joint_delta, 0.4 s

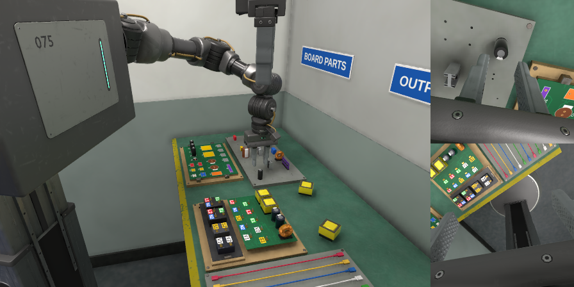R joints 151 -7 -132 96 -30 55 -159, 457 8 488, 0 0 -100, 0 -100 0, 110. L joints 66 63 -88 98 -72 -14 -125, 436 467 75, 0 1 -100, -92 -39 0, 32. Torso joints 840. Base. Camera 473 -439 564, -20 89 -42, 98 20 -3

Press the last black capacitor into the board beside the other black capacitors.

R499500499500500500499500 L486487496478520492487500
